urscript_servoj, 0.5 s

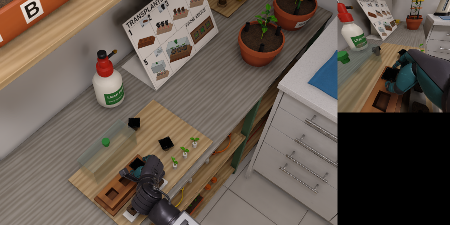R joints 8 93 135 -42 -60 111, 784 -211 63, 63 -6 -78, -10 -100 0, 26, tips 15 16 122, 15 77 123, 6 36 86, -9 31 77, -19 32 69. Torso joints 475. Base. Camera 392 208 1240, 30 -46 -84, -83 -55 0
servoj([0.1423, 1.6255, 0.135, -0.7270, -1.0550, 1.9422])
rq_move(184)
set_thumb([0.015, 0.016, 0.122])
set_index([0.015, 0.077, 0.123])
set_middle([0.006, 0.036, 0.086])
set_ring([-0.009, 0.031, 0.077])
set_little([-0.019, 0.032, 0.069])
set_torso([0.475])
set_base([0.000, 0.000, 0.0000])

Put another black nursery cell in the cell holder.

servoj([0.1406, 1.6409, 0.135, -0.7203, -1.0646, 1.9285])
rq_move(175)
set_thumb([0.015, 0.014, 0.122])
set_index([0.015, 0.082, 0.123])
set_little([-0.018, 0.033, 0.071])
set_base([0.000, 0.000, -0.0002])
